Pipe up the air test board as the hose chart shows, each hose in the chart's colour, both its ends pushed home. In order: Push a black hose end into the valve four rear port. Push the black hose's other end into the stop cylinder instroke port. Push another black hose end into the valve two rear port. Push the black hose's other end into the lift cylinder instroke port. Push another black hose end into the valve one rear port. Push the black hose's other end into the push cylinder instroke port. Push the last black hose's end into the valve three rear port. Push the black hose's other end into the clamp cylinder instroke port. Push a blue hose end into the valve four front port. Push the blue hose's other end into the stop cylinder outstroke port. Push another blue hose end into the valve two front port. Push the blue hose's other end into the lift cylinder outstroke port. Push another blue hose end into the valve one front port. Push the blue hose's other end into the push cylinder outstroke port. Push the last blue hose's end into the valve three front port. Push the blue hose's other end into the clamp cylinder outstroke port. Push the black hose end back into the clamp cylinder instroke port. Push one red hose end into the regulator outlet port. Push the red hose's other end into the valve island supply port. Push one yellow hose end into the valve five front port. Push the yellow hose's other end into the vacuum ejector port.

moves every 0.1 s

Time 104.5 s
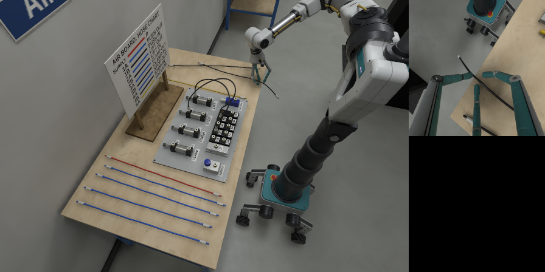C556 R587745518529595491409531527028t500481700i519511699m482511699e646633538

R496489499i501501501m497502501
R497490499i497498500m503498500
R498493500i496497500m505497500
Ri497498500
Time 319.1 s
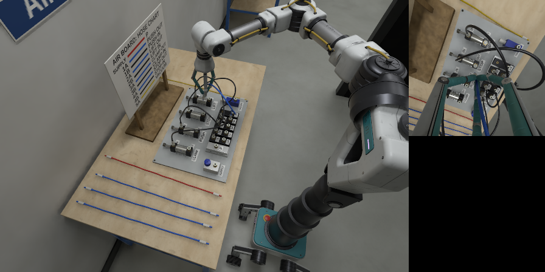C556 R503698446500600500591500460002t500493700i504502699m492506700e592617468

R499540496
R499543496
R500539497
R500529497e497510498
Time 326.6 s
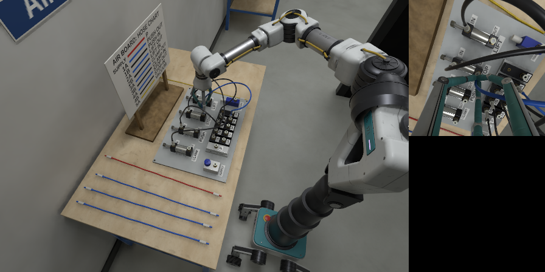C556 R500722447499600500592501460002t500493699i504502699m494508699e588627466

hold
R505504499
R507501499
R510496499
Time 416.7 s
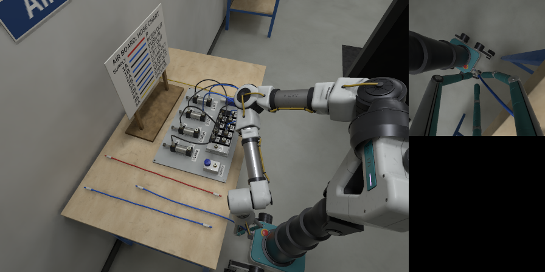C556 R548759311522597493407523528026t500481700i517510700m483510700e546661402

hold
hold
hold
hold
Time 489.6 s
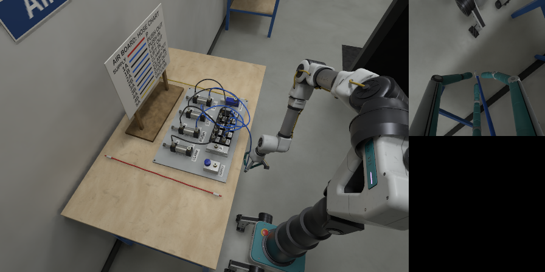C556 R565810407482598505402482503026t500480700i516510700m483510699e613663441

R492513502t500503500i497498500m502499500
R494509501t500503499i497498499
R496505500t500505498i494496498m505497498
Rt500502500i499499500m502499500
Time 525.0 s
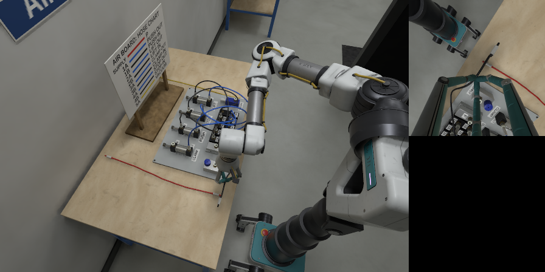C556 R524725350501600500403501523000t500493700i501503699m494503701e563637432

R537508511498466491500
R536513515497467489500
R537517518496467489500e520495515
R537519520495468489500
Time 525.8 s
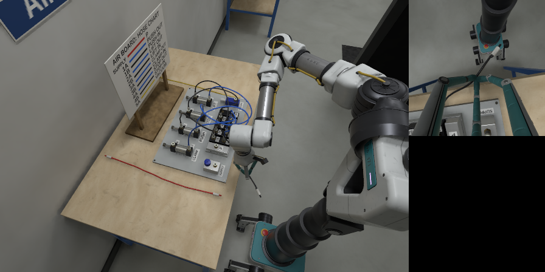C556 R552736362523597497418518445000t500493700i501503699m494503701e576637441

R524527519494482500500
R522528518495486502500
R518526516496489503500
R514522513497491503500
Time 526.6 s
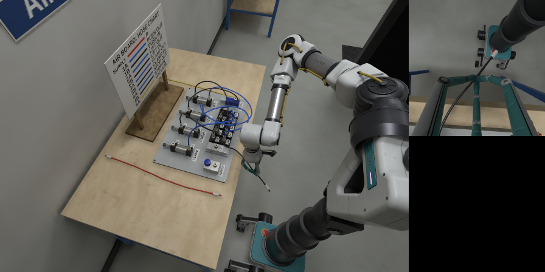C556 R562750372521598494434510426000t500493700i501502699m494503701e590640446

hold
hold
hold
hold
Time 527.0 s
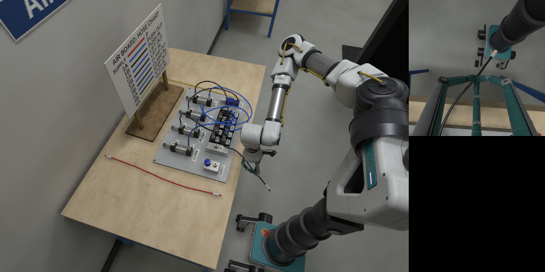C556 R562750372520598494434509425000t500493700i501502699m494503701e591640446

hold
Rt500513495i488491494m518490491
Rt500501497i501499497m505498495
Rt500488499i514507500m491506498
Rt500484501i519509502m486509500
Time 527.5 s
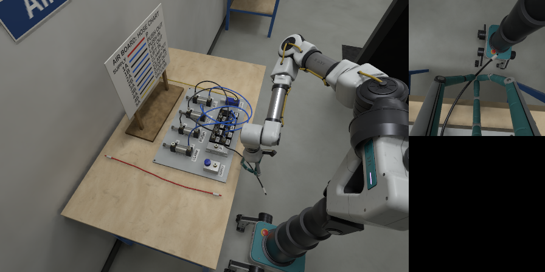C556 R562750372520598494434509425013t500485698i510506698m490506698e591640446

Rt500486501i515508502m486509501
Rm493504501
Rt500499500
hold
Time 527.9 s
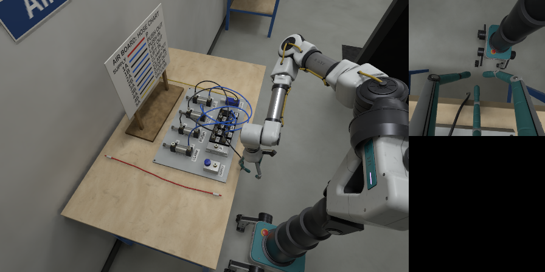C556 R562750372520598494434509425035t500476699i520512699m479512700e591640446

R502499499500502500500t500504500i496498500m504498500
R503499501501505499500t500505500
R505499503501510498500t500503499i496498499m505497498e508495504
R507498505502514498500t500501500i499500500m501499500
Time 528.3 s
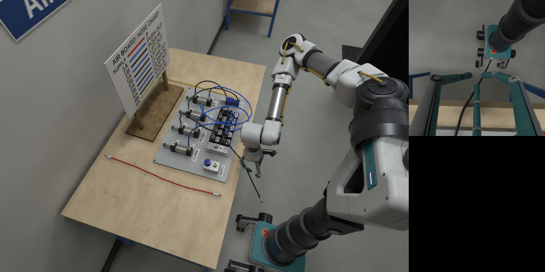C556 R563750373521598493429511430025t500480699i516509699m484509699e591640446

R508498506502517497500t500502499i497498499m504498499
R509497506502519497500t500506499i492495498m508496498
R510497507502521496500t500500501i499500500m501500500
R510497507503521496500i504502501m496502501
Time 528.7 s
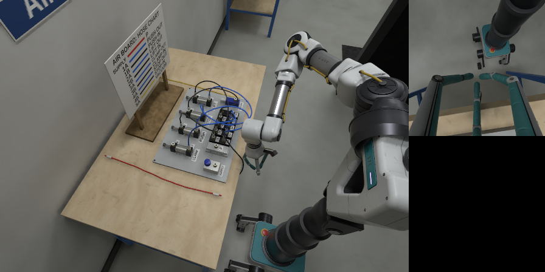C556 R566750375523597491416515449018t500483699i513508698m487508698e596639448

R510498506503519496500
R508498505503516497500i503501501
R506498504502512497500
R504498502502508498500
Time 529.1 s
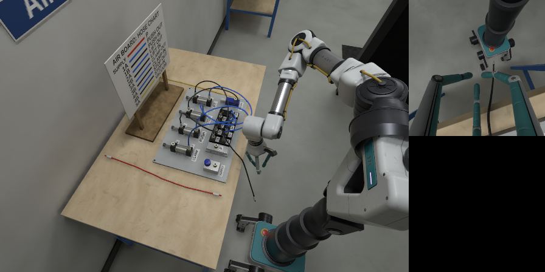C556 R568749377525596489408520465025t500481700i517509699m484509699e600638449

R502499501501505499500
hold
R501499499
hold
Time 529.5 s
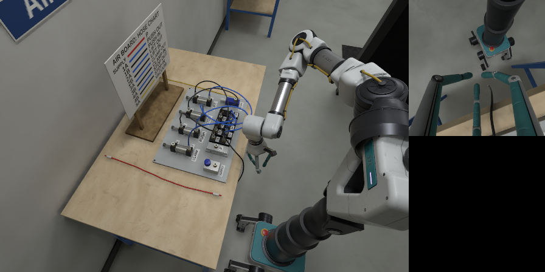C556 R569749377525596489407521468025t500481700i517509699m484509699e601638449

hold
hold
hold
hold
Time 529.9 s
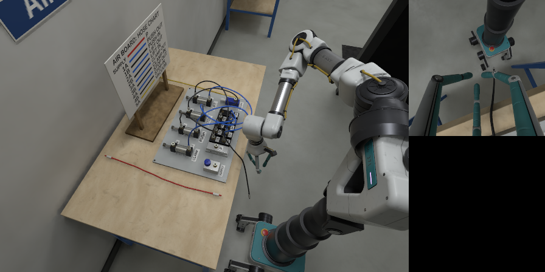C556 R569749377525596489407521468025t500481700i517509699m484509699e601638449

hold
hold
hold
hold
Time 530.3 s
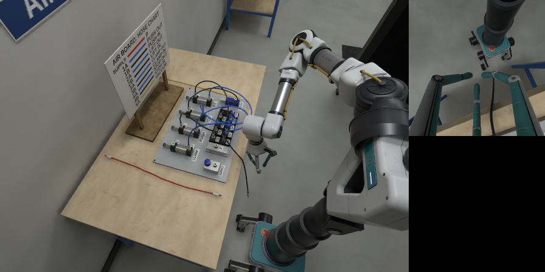C556 R569749377525596489407521468025t500481700i517509699m484509699e601638449

hold
hold
hold
hold
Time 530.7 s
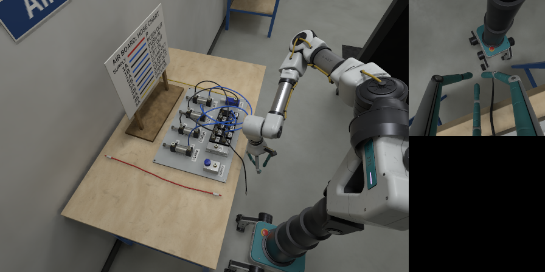C556 R569749377525596489407521468025t500481700i517509699m484509699e601638449

hold
hold
hold
hold
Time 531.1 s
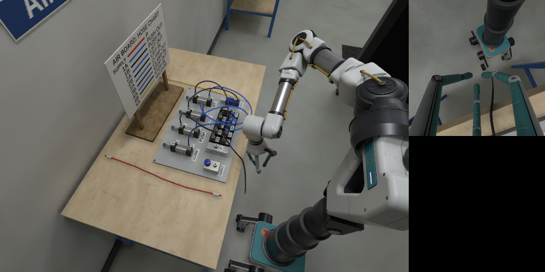C556 R569749377525596489407521468025t500481700i517509699m484509699e601638449

hold
hold
hold
hold
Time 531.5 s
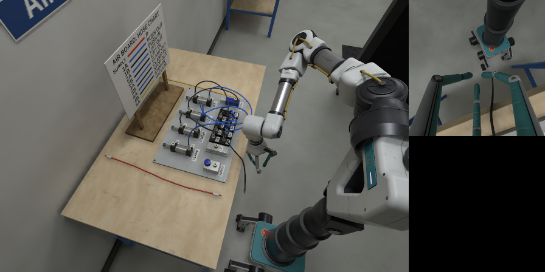C556 R569749377525596489407521468025t500481700i517509699m484509699e601638449

hold
hold
hold
hold
hold
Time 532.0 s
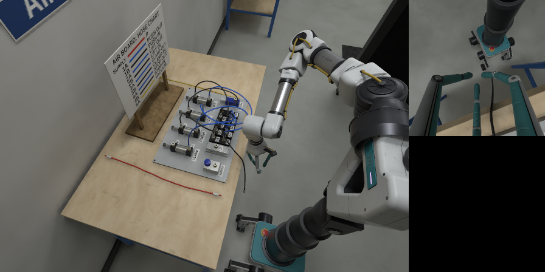C556 R569749377525596489407521468025t500481700i517509699m484509699e601638449

R502503501501502501500
R504508503501505502500
R507514506501508504500
R508519509502511506500
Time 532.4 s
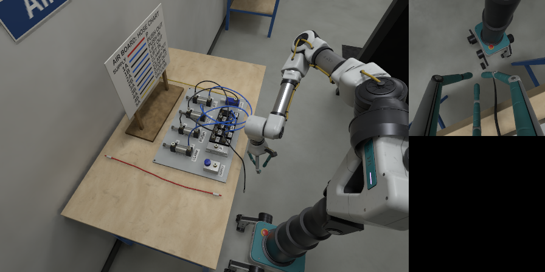C556 R570752379522597488405518474025t500481700i517509699m484509699e604639449

R509522510502513508500
R509523511502514509500
R509520510502513509500
R508517508501511508500
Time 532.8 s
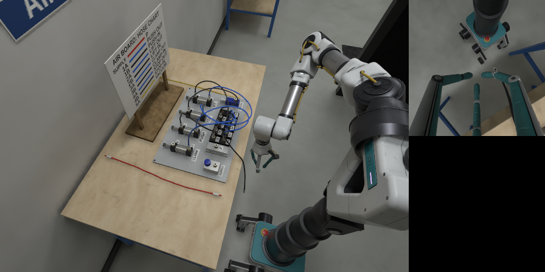C556 R572760383511599488401510490025t500481700i517509699m484509699e613640450

R506511505501507505500
R504507502500505503500
R502502500500502502500
hold
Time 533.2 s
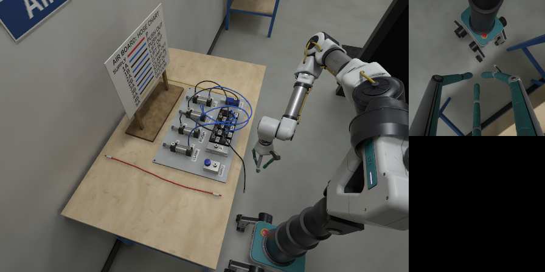C556 R573763384507599488400506495025t500481700i517509699m484509699e617641450

hold
hold
R500499499
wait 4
R500499499
hold
hold
R505506491501501500500e496504499
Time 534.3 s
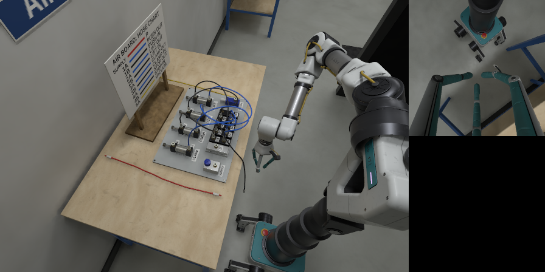C556 R572763384506599488400506495025t500481700i517509699m484509699e617641450

R510514481502502501500e492513496
R517524469504503502500
R523531461506504504500
R525537457508505508500
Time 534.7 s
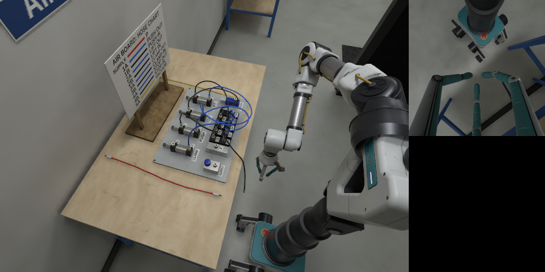C556 R577770376504600492400504498025t500481700i517509699m484509699e613649447

R525539458510505513500
R520537466510504516500
R515531475508503517500e509542477
R509522485505501513500
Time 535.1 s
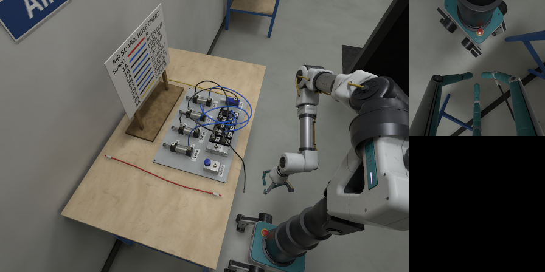C556 R583784365487599504401486503025t500481700i517509699m484509699e613667438

R504513493503500508500
R501506497501500504500
hold
hold
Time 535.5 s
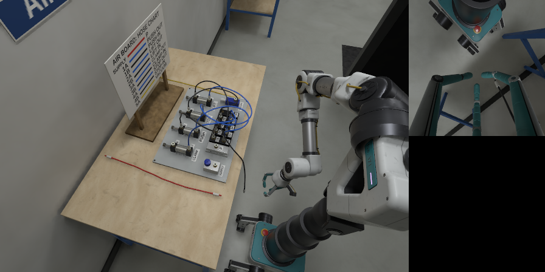C556 R583787364481598506402481503025t500481700i517509699m484509699e614671436

hold
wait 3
R504495506500500499500
R508491514499500498500
R513486525496500496500
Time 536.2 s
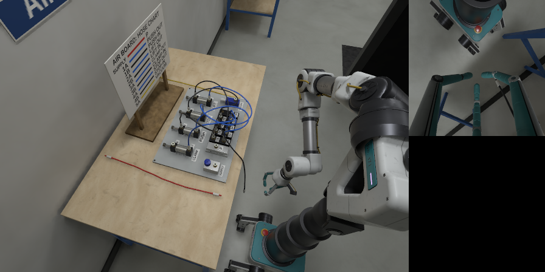C556 R584785366482598505402482503025t500481700i517509699m484509699e616669437

R515483532493500493500
R515482533490500492500
R513484529489500493500
R510488520491500495500
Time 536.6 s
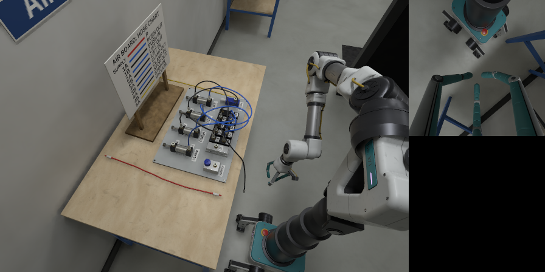C556 R589781375489599497401490504025t500481700i517509699m484509699e624654445

R506491512
R503495505
R501497502499500499500
hold
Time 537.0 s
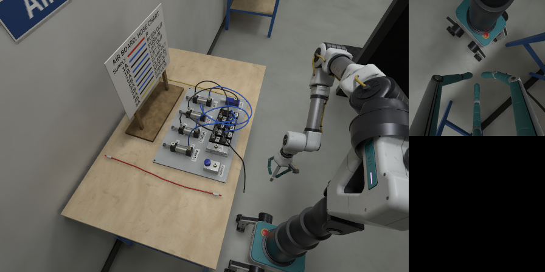C556 R591778379493599490400493505025t500481700i517509699m484509699e627648447

hold
hold
hold
hold
R495501488502500500500e489508498
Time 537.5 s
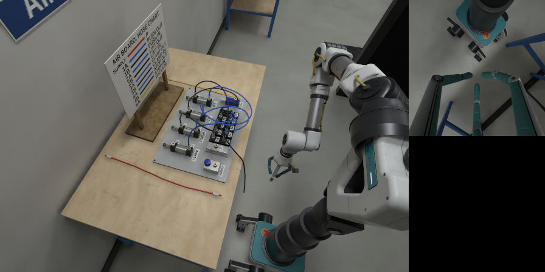C556 R591778379493599490400494505025t500481700i517509699m484509699e627648447

R490503477503500499500
R484507465507500501500
R482511460510500504500
R485516464511500508500
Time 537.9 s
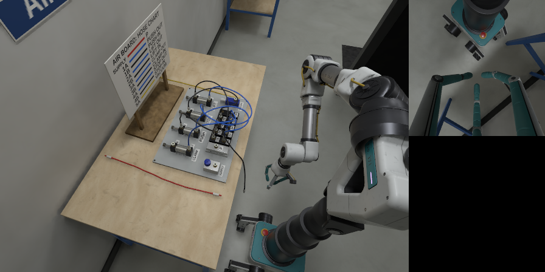C556 R586781369491600498400491504025t500481700i517509699m484509699e618659443

R489517473509500510500
R495515484506500509500e493526484
R498510491503500506500e497513491
hold
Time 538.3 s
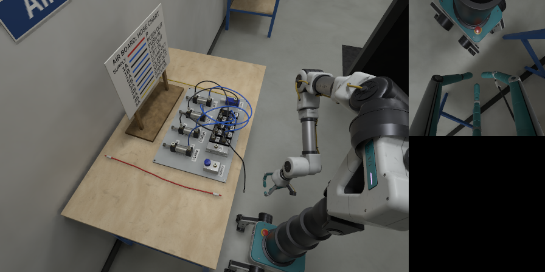C556 R583786364482598505402482503025t500481700i517509699m484509699e614671436

hold
hold
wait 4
R504496506
R507492514499500499500
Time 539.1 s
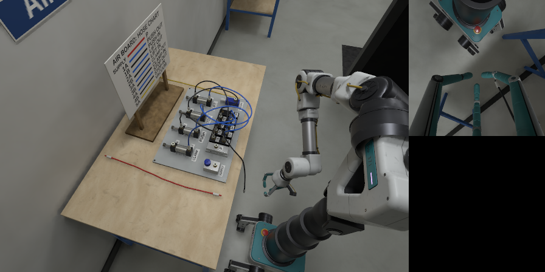C556 R584786364482598505402482503025t500481700i517509699m484509699e614670436

R512486525497500497500
R515483532494500494500
R516482533491500492500
R514484529490500493500
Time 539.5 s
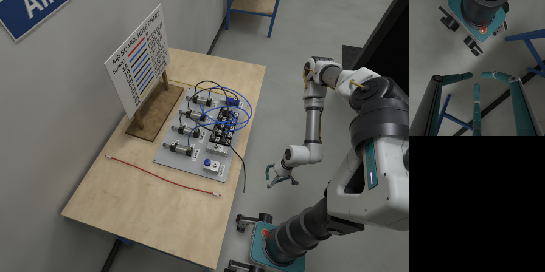C556 R588782373488599499401488504025t500481700i517509699m484509699e621658443

R510487520492500495500
R506491512494500497500e519476508
R503495505
hold
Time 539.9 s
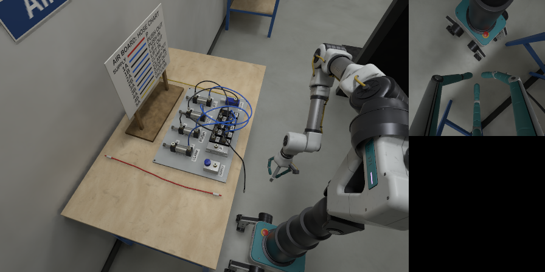C556 R591778379492599491400493505025t500481700i517509699m484509699e627649447

hold
hold
hold
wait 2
R495501489502500499500
